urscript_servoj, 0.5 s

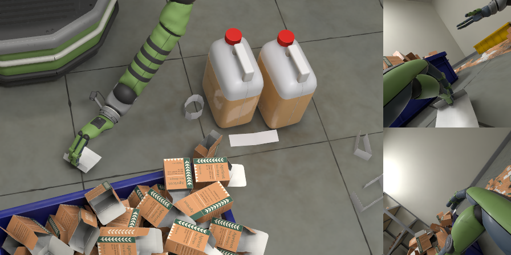R joints 41 82 4 92 -64 -87 69, 644 -251 281, 52 85 9, 83 -53 20, 118, tips 15 -28 141, 23 110 144, 6 110 144. L joints 53 107 26 77 -100 -42 -16, 589 94 31, 49 -49 -72, -51 51 -69, 0, tips 15 -41 145, 23 -52 144, 6 -54 143. Torso joints 21. Camera 1466 59 1765, -46 20 -86, 23 97 10
servoj([0.7080, 1.4336, 0.0703, 1.6043, -1.1209, -1.5156, 1.2015]) # right
rq_move(0) # right
set_thumb([0.015, -0.028, 0.141]) # right
set_index([0.023, 0.110, 0.144]) # right
set_middle([0.006, 0.110, 0.144]) # right
servoj([0.9300, 1.8690, 0.4536, 1.3394, -1.7452, -0.7321, -0.2842]) # left
rq_move(255) # left
set_thumb([0.015, -0.041, 0.145]) # left
set_index([0.023, -0.052, 0.144]) # left
set_middle([0.006, -0.054, 0.143]) # left
set_torso([0.021])

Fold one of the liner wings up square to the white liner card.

servoj([0.9272, 1.8421, 0.4813, 1.3960, -1.6544, -0.6117, -0.3693]) # left
set_thumb([0.016, -0.051, 0.144]) # left
set_index([0.021, -0.042, 0.139]) # left
set_middle([0.006, -0.049, 0.141]) # left
